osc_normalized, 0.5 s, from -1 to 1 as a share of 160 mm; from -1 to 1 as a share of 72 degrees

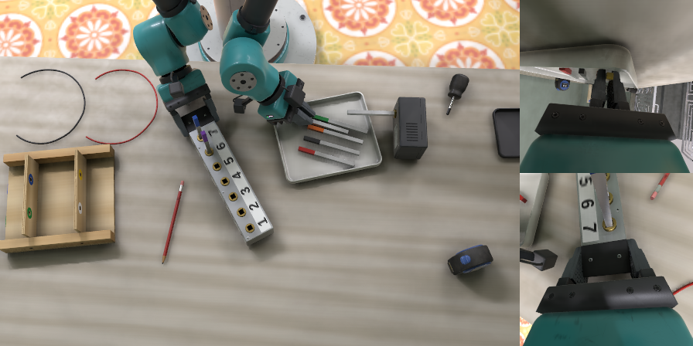R 672 -74 25, 73 34 -59, 42 -91 0, 60. L 672 146 26, 24 63 -74, -94 35 0, 7. Camera 1185 68 1140, -33 -2 -94, 5 100 -3

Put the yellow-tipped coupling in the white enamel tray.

[0.000, 0.000, 0.000, 0.000, 0.000, 0.000, -0.06, -0.003, -0.001, -0.003, 0.000, 0.000, 0.000, 0.53]
